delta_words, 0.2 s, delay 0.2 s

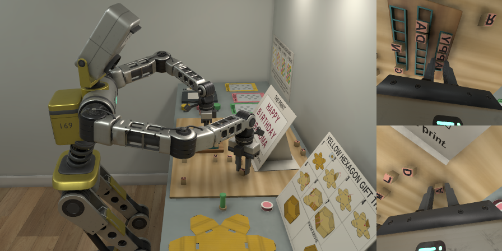R 189 756 1192, 0 100 0, 76 0 -65, 28. L 62 739 1478, 0 100 0, 2 0 100, 19. Base. Camera 790, -1 43 90, 100 3 0

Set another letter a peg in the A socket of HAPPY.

R down 1 close 12 L down 2 ccw 1 open 15 B500500500
